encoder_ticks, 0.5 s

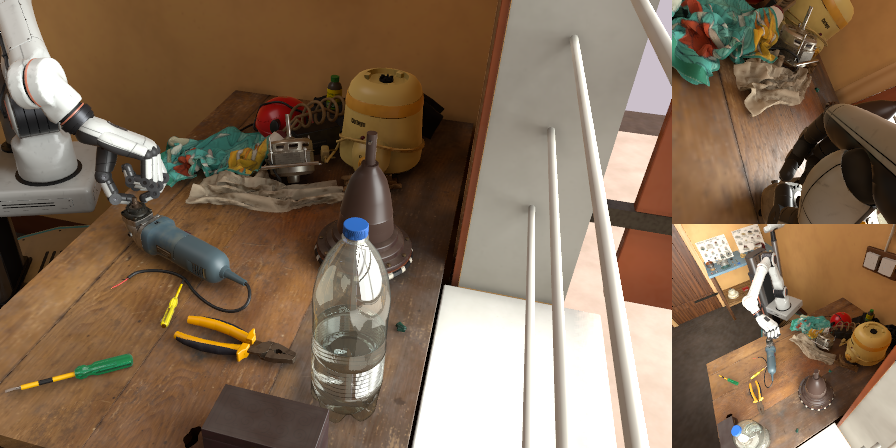R joints 69 8 100 23 67 -125, 375 -486 824, 6 -29 -96, 98 22 -1, 0, tips 24 53 155, 26 80 157, 9 61 100, -14 57 87, -31 57 79. Torso joints 239. Base. Camera 589 -1586 1511, 14 81 -56, 99 -15 3
2837,2144,3185,2313,2812,625,0,24,53,155,26,80,157,9,61,100,-14,57,87,-31,57,79,239,0,0,2048

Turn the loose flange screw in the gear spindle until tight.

2839,2154,3173,2306,2834,608,0,25,54,155,26,80,156,9,62,105,-14,57,93,-30,56,84,239,0,0,2048
